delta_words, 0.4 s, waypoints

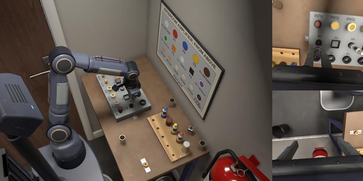R 87 1002 215, 0 100 1, -41 0 91, 110. L -24 1096 777, 0 100 1, -41 0 91, 17. Camera 1224, 0 80 60, 100 0 0

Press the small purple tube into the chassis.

R right 0 L left 5 down 4 away 2 tipaway 0 close 17
